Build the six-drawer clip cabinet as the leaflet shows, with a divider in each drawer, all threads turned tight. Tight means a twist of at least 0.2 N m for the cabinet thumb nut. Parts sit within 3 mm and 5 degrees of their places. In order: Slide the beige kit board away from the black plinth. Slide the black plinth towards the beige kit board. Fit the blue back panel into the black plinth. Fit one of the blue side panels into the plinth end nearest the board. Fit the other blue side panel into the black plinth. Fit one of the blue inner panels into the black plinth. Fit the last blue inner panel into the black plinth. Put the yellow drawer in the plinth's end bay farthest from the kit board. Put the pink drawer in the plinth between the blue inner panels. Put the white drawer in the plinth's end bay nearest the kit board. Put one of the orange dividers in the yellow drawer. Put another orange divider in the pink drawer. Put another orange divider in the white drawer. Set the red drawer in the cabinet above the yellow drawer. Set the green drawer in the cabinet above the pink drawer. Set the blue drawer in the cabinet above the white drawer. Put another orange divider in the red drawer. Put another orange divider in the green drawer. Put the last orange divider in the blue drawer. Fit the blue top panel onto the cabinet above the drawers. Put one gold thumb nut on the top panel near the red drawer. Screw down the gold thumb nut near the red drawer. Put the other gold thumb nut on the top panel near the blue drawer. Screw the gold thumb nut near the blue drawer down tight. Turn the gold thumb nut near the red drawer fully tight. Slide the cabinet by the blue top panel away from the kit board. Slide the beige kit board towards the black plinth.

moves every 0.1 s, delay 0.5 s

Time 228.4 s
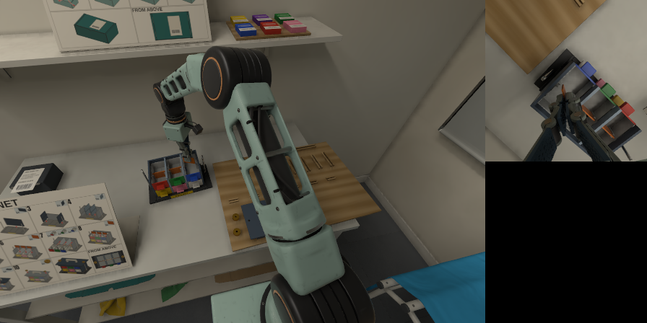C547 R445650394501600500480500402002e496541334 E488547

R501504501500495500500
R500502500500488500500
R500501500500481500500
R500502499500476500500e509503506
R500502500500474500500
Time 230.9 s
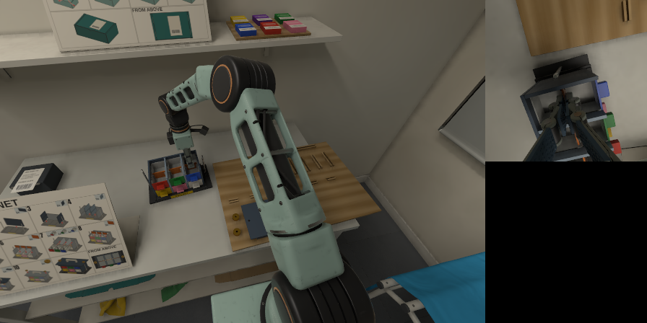C547 R445660394501600500532500405002e499547339 E488547

hold
hold
hold
hold
R500499500
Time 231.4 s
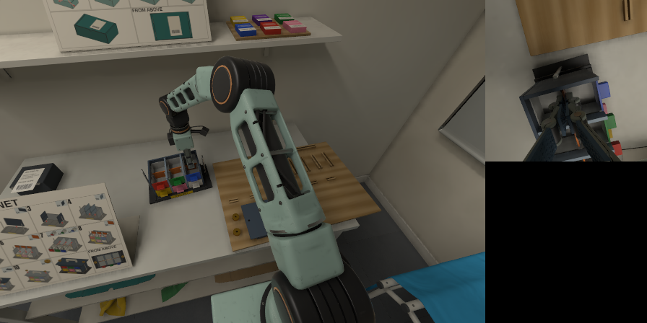C547 R445660394500600500532500405002e499547339 E488547

hold
hold
hold
R500489500
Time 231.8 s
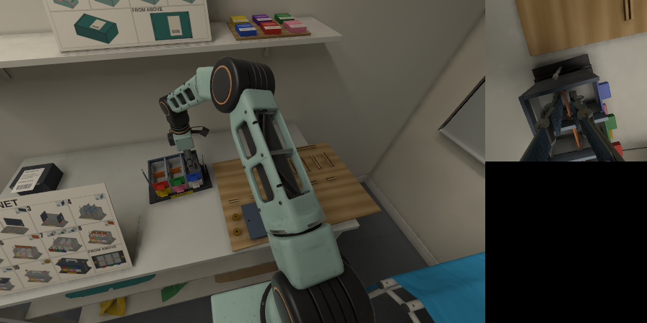C547 R445661394500600500532500405016e499547339 E488547

R501476499500500500522
R508463496
R519460491499500501500
R536472483499501503500
R551490475499501504500e544465482
R558500471498501504500
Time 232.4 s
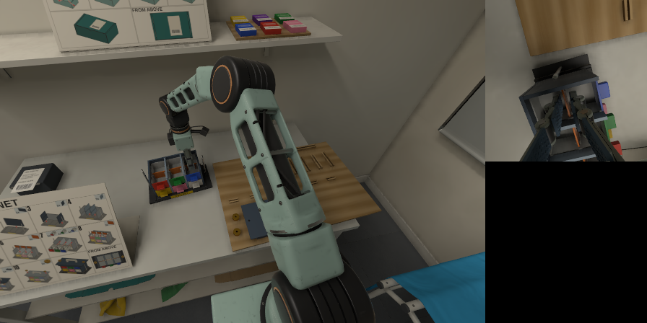C547 R445657394500600500532500405016e500544337 E488547

R559503471497501504500
R558505470497502504500
R558505471498502504500
R559505471498501504500
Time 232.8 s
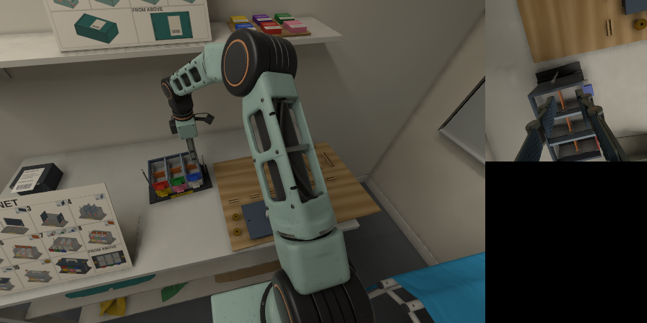C547 R457644389497600500531501405038e513530330 E488547

R558505471498501504500e537489478
R557506471497501504500
R558505471497501504500
R557505472498501504500
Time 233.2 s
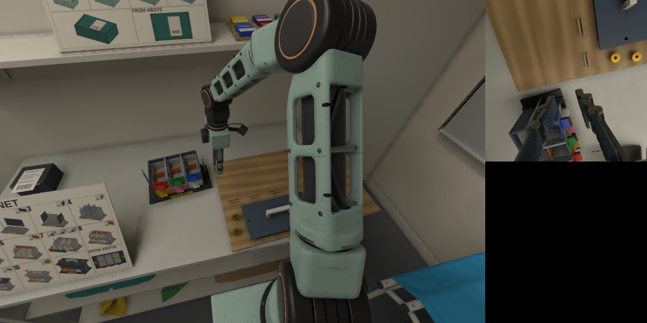C547 R482646376491600498529501404038e529519319 E488547

R557507471498501504500
R552517474498501503500
R542528479498501502500
R524531489498501501500
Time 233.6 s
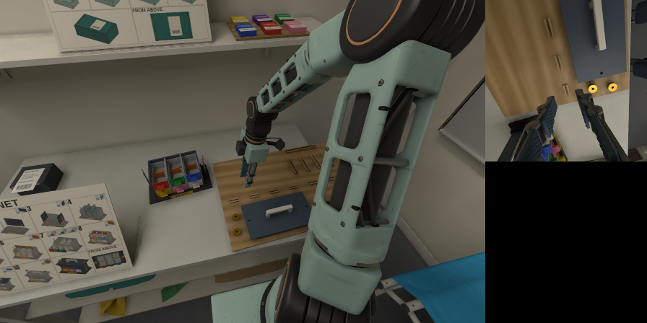C547 R510648362483598496527500404038e545515309 E488547

R510527495e517516515
R502516499e508510510
Re501502503
hold
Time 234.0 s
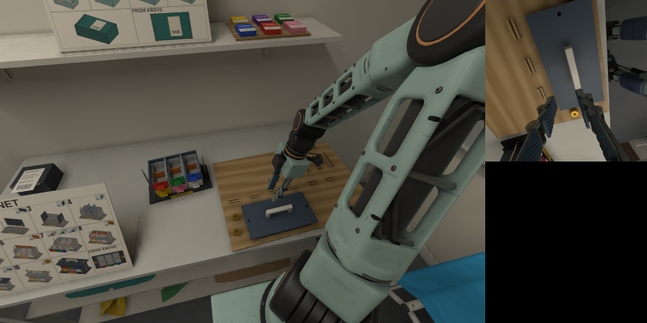C547 R532655351477597494526500403038e557516304 E488547

hold
R498508500500499500500
R496516499
R495519499
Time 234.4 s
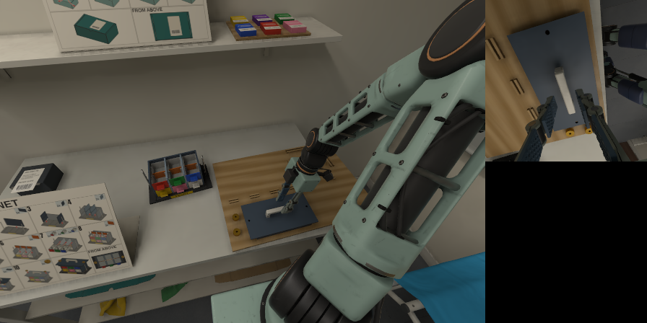C547 R535663349476597493525499403038e562521307 E488547

R496518499
R498511499
hold
hold
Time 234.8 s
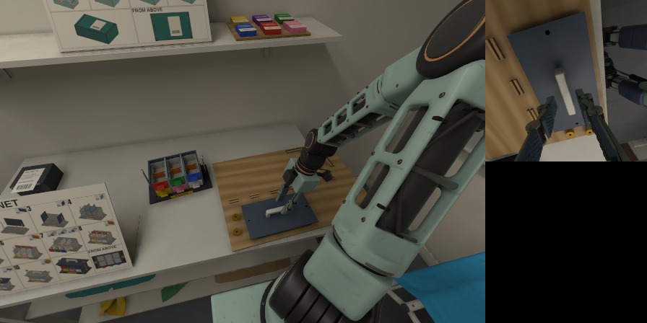C547 R534665349477597493526499403038e563522310 E488547

R499499500500500500462
hold
R500500501
hold
